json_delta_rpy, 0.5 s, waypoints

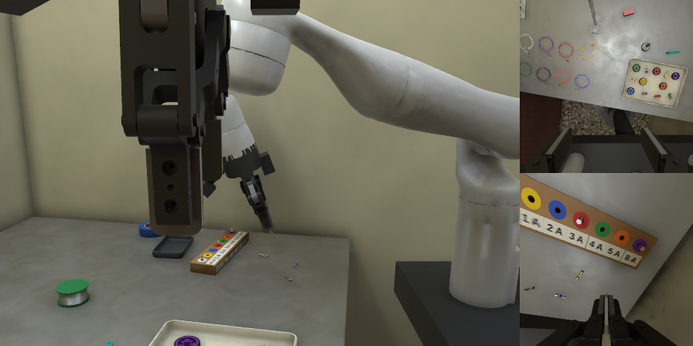R 419 -486 64, -36 -3 -93, 9 -100 0, 4. L 454 165 307, 0 0 -100, 0 -100 0, 85. Camera 416 404 368, 1 -97 -23, -100 -1 0

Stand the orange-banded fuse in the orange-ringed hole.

{"right": {"position": {"x": 33.5, "y": -4.8, "z": 7.5}, "rotation": {"roll": 3.0, "pitch": -29.0, "yaw": -15.3}, "grip": 0.02}, "left": {"position": {"x": 0.0, "y": -0.4, "z": 0.4}}}
